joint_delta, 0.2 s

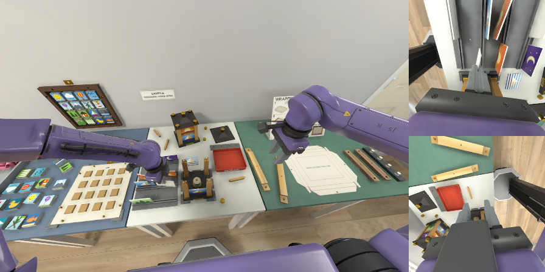R joints 154 76 44 130 72 116 -80, 370 -290 302, 0 0 -100, -100 -1 0, 34. L joints 131 26 33 121 -54 -52 -22, 411 146 120, 0 0 -100, 98 -20 0, 2. Torso joints 786. Base. Camera 129 -9 701, 67 -8 -74, -11 -99 0

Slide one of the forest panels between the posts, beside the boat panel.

L554516579493615384416498
